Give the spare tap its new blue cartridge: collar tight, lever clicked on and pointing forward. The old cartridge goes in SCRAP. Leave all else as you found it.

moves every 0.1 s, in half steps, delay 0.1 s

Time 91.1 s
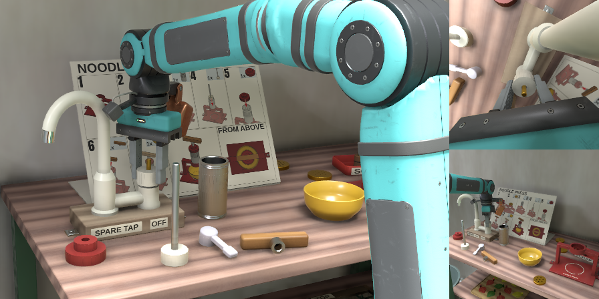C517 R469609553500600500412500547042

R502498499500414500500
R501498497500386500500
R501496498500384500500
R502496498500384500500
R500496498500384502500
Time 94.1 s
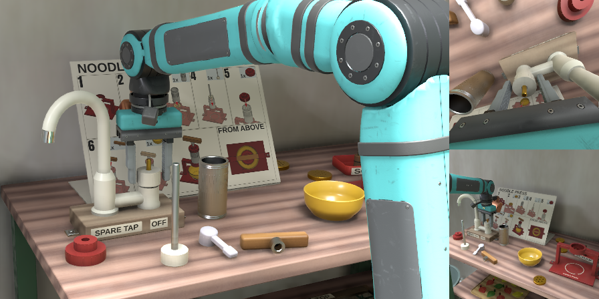C517 R469609553501600500410500457053

R501498498499384502500
R501498499499384501500
R502496499500390500500
R501498497500426500500
R499498498500474500460
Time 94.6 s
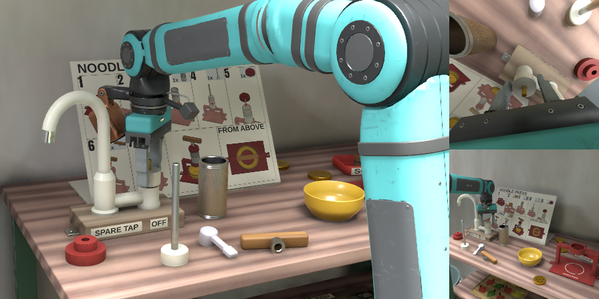C517 R469609553500600500485500401053

R500498498500536500460
R500498498500582500460
R502498498500610500490
R501498497500618500490
R501498497500618500490
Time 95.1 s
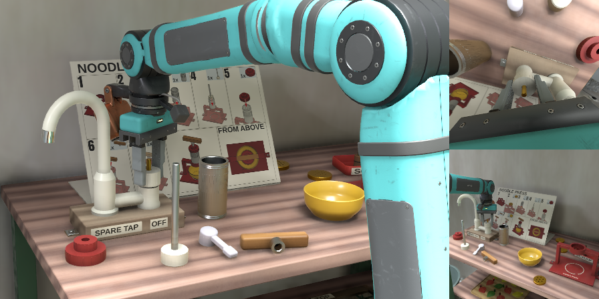C517 R469609553500600500438500421041

R501498499500616500500
R501498498500616500500
R501498498500616500500
R500498498500616500500
R502498498502610500500
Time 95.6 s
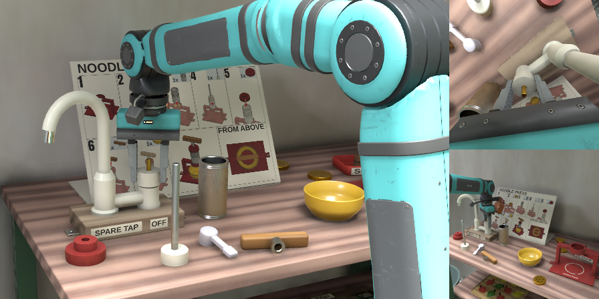C517 R469609553500600500400500506041

R502498498502574500500
R501498497500534500500
hold
hold
hold
R502498499502456499511
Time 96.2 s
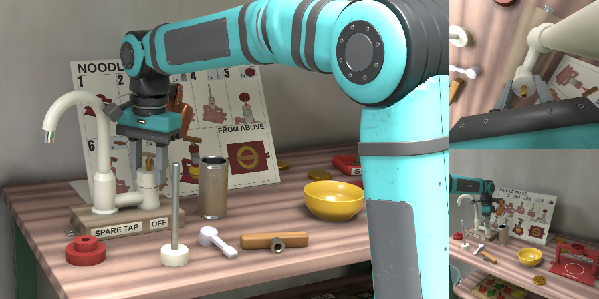C517 R469609553500600500412500547041

R502498499500414500500
R501498497500386500500
R501496498500384500500
R502496498502384500500
R500496498500384500500
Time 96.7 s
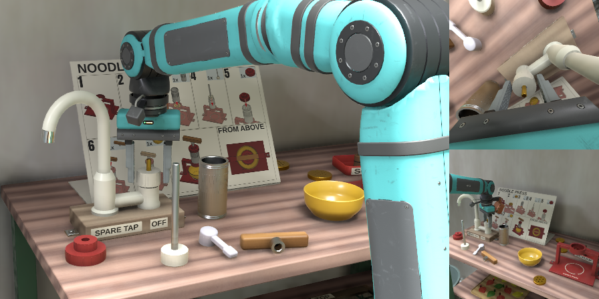C517 R469609553500600500401500485052

R501498498500382500500
R501498498500382500500
R501498499500384500500
R502498499498392501500
R499498498498426501500
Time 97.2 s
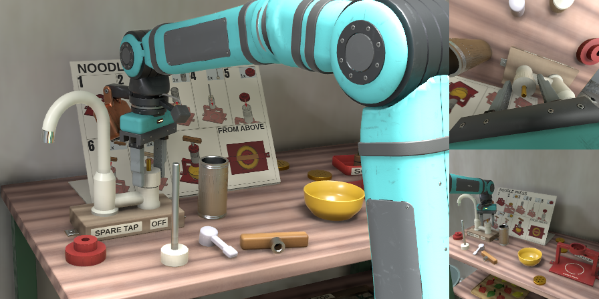C517 R469609553501600500465500406052

R499498498500474500460
R500498498500536500460
R502498498500584500460
R502498498500610500490
R501498497500616500490
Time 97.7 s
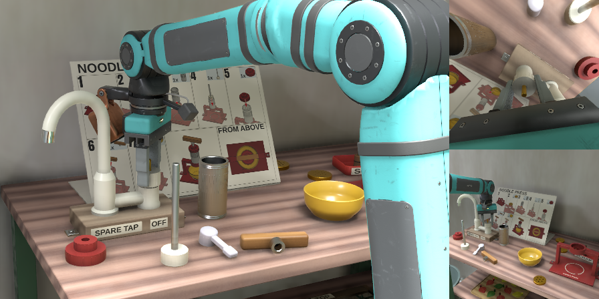C517 R469609553500600500463500407042

R501498497500618500490
R501498499501618501500
R501498498502616501500
R501498498502616501500
R500498498502616500500
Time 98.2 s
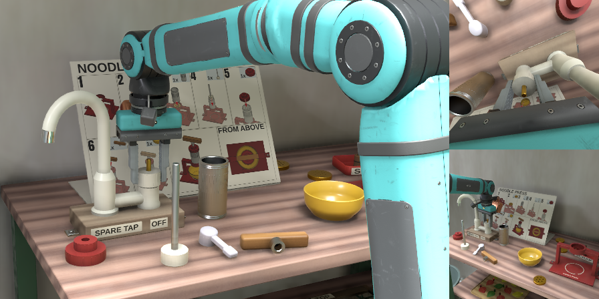C517 R469609553500600500403500478042

R502498498502610500500
R502498498502574500500
R501498497502528499511
R501498497502468499500
R501496497502422499500
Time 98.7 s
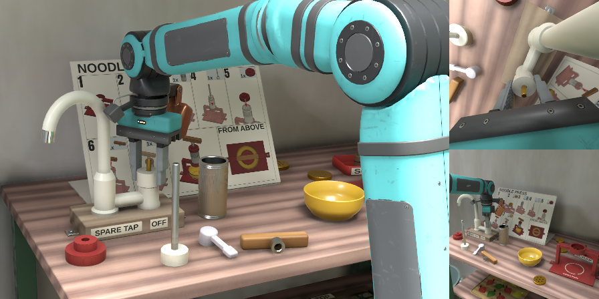C517 R469610553500600500410500544052

R501496497500396500500
R501498498500390500500
R502498500500390500500
R500498498500392500500
R501498498500392500500
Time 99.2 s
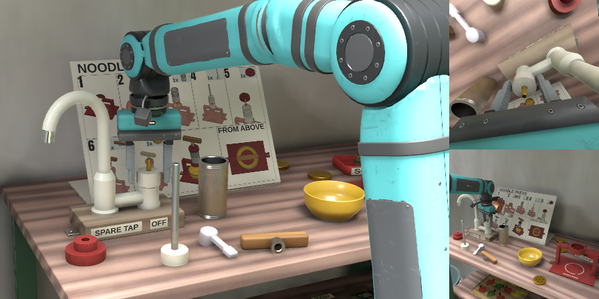C517 R469610553500600500404500471053

R501498498500398500500
R501496498500430500500
R501496499500476500460
R502498499500534500460
R502498499501578502460
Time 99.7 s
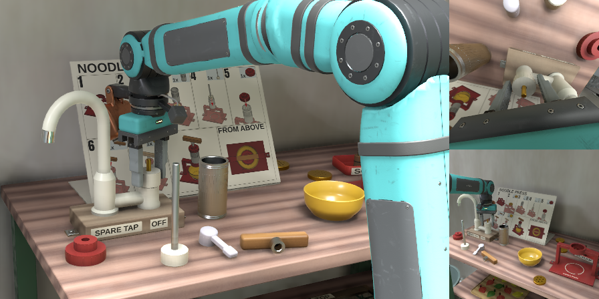C517 R469609553501600500442500419044

R500498497501602502490
R501498499501610501490
R501498498502610501490
R501498498502610501500
R500498498502614500500
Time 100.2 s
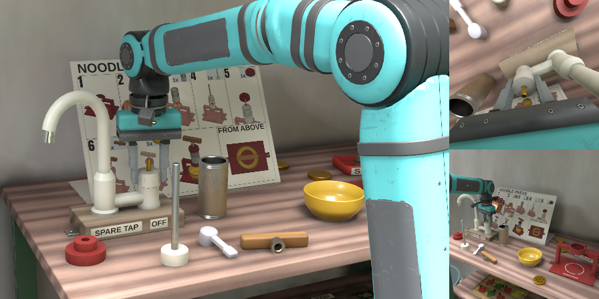C517 R469609553501600500401500488042

R502498498500612500490
R502498500500580500490
R502498499500542500490
hold
hold
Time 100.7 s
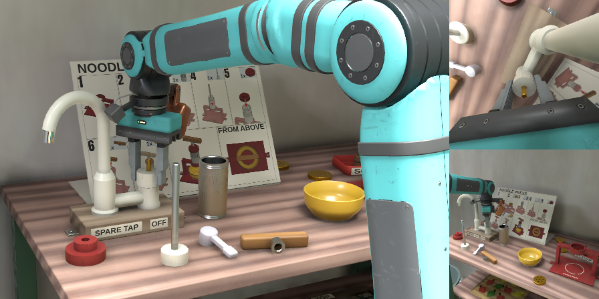C517 R469609553500600500410500543042

hold
hold
R502498499500506500522
hold
R502498499
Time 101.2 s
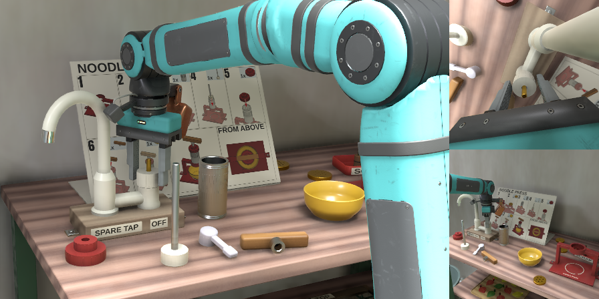C517 R469610553500600500411500546063

hold
R502494499
R501484497
R501470497
R501460497
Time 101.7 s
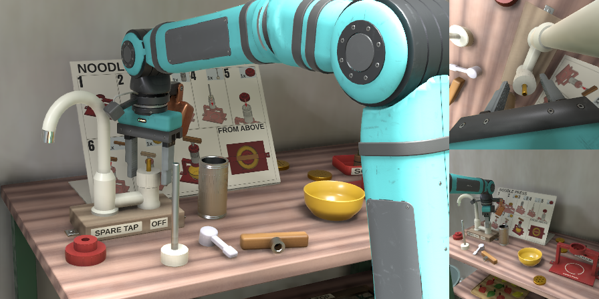C517 R469608553500600500412500547064

R501458497502494499500
R501464497504484498500
R502468495504474498489
R506470488505466497500
R509472479506462498500
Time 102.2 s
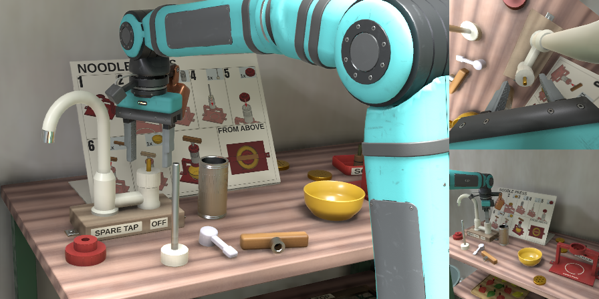C517 R469600553501600502407500536053

R511476471506460498500
R514484467506460498500
R517494464506460501500
R523500462506460501500
R528506464506460502500
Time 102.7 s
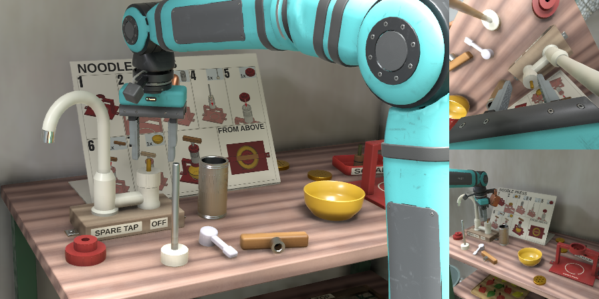C517 R472596546500600507400500504053

R534512470506460500500
R540518477506460500500
R549520482506460501500
R553522488506460501500
R560528492506460502500
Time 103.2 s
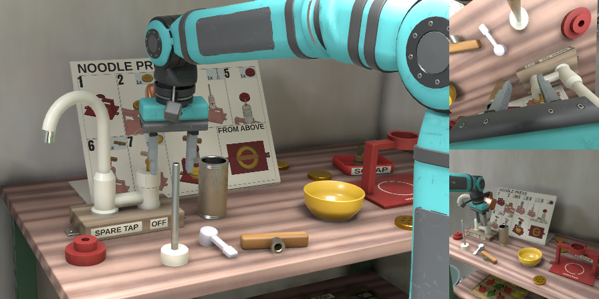C517 R482601540497599511405500470053

R566536487506460502500
R566544474506464502500
R560548457505468503500
R546546450503478502500
R530534455502486501500
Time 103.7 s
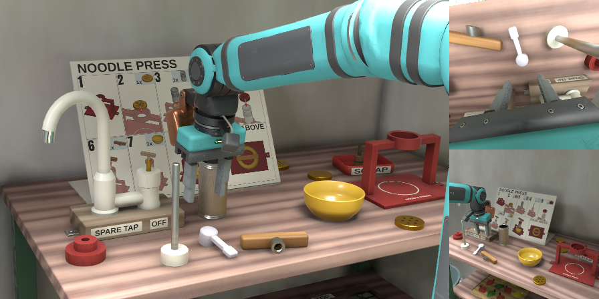C517 R496611534491599514418500443053

R514520470
R505508484500498500500
hold
hold
hold
R500506500
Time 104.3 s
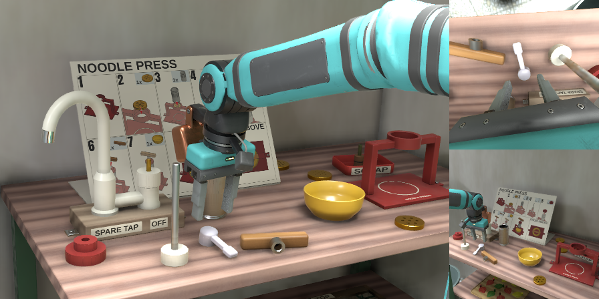C517 R499615529490599514420500440053

R500518503
R496536505
R495548506
R494548505
R496538505
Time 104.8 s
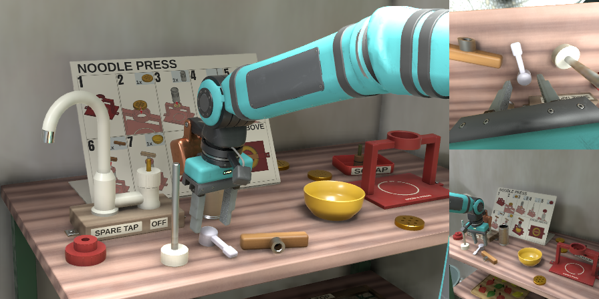C517 R498622530490599514420500440053

R499526502
R500518500
hold
hold
hold
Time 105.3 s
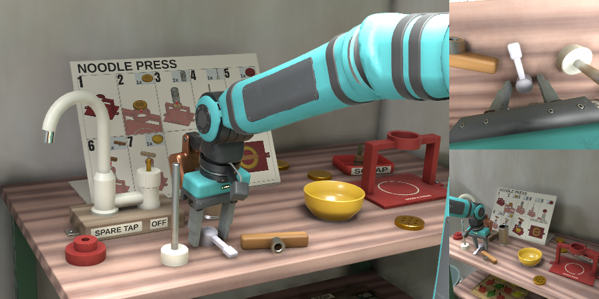C517 R497628531490599514420500440053

R501498498500500500460
R500498500500500500460
R500498500500500500460
R501498498500500500469
hold
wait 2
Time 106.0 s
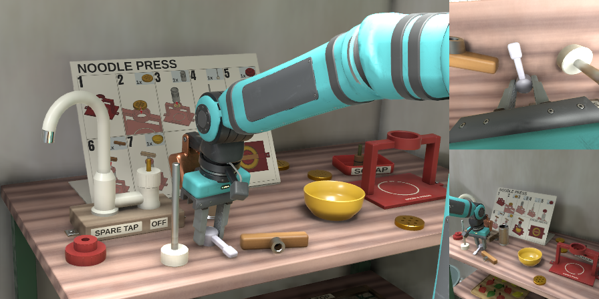C517 R497628531490599513420500440030

hold
R501486496
R502472497
R502452497
R503438502498502499500
R495418516498504499500
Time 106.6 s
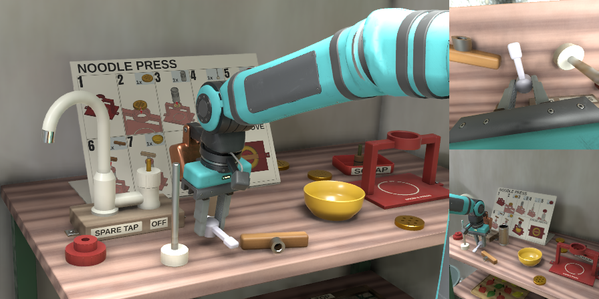C517 R498622531490599513420500440030

R485402534497504498500
R466404547494506495500
R446414555492508494500
R427432558490512493500
R414444558490512493500
